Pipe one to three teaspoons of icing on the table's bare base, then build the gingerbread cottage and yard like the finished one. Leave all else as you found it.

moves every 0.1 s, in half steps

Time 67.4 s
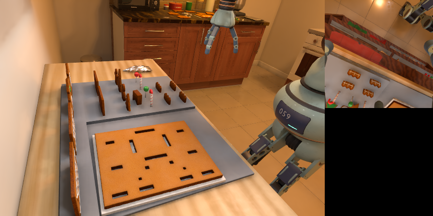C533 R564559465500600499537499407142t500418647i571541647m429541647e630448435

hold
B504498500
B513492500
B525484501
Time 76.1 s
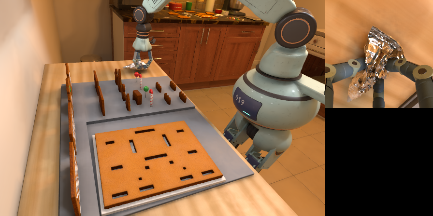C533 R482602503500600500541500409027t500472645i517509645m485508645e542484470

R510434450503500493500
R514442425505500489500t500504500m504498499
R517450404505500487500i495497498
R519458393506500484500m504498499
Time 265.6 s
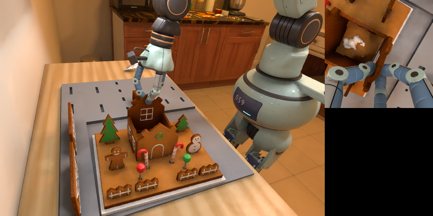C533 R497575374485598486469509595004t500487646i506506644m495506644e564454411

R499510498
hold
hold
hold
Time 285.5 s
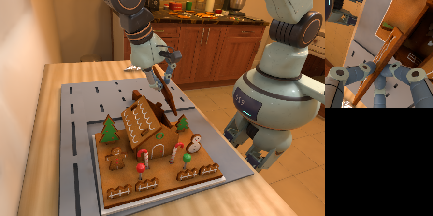C533 R506564378538588529415546474005t500487646i507506643m493506644e551473397

R541498417498502494500
R527510443489504495500
R511520473482506498500
R502514492486504500500
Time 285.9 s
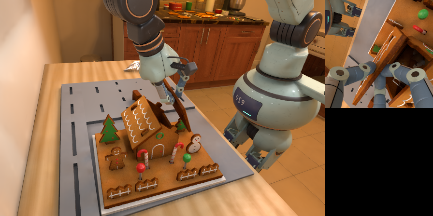C533 R513566362542588523416548473005t500487646i507506643m493506644e552475393

hold
R500500500
hold
R498500501
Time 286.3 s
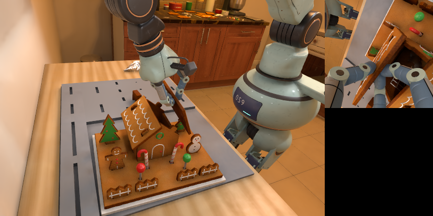C533 R513566362542588521416547473005t500487646i507506643m493506644e552475393

R493506497497498499500
R488514493494494499500
R486516493494496499500
R489514495
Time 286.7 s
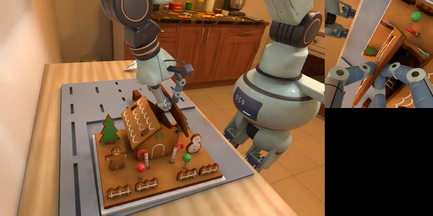C533 R511569360542588519417546469005t500487646i507506643m493506644e551477393

R494508499
hold
hold
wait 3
R497500499
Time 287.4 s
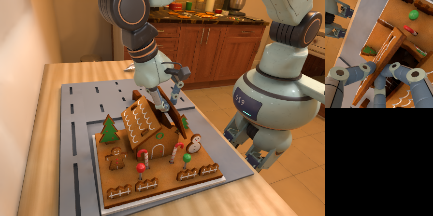C533 R511570360542589519417546469005t500487646i507506643m493506644e550478393

R496504498
R494506499
R494506499
R494504499
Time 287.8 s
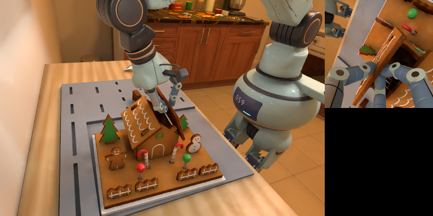C533 R510571360542589519417546469005t500487646i507506643m493506644e549480392

R496504498
R497504499
hold
hold
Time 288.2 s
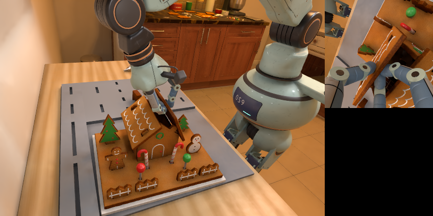C533 R509572360542589519417546469005t500487646i507506643m493506644e549481392

R499500498
hold
hold
R499500498497500509500
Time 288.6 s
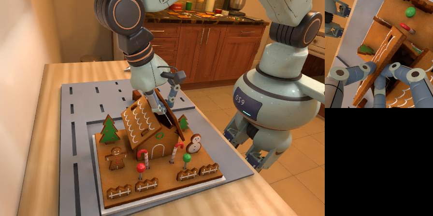C533 R509572360542589519417546469005t500487646i507506643m493506644e549481392

R497500499493500519500
R494498499493500519500
R493500497494500516500
R492502496495500511500
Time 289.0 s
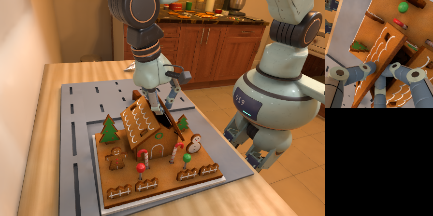C533 R507572359530594514412533467006t500487646i507507644m493507644e553474394

R492504498499500506500
R494506499499500503500
R496508498
hold
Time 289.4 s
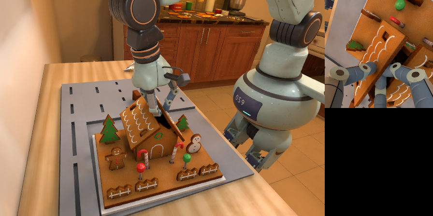C533 R506573359529595514411532467006t500487646i507508644m493508644e553474394

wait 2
Rt500508496i496494496m505494496
Rt500503499i501497499m500497499
Rt500497500i507500501m493500501
Rt500495501i508501502m491501502
Rt500495501i509501503m491501502
Rt500496501i507501503m493501502
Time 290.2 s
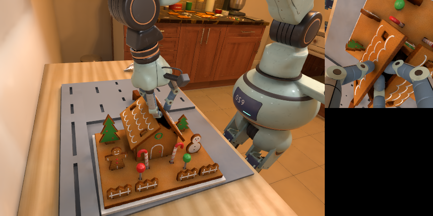C533 R506573359528595514411531467017t500483646i514508646m486508646e553474394

Rt500498500i503501501m497501501
R498496501t500500499m500501500
R497492499t500501500i499500500m501500500
R496490498i499500500
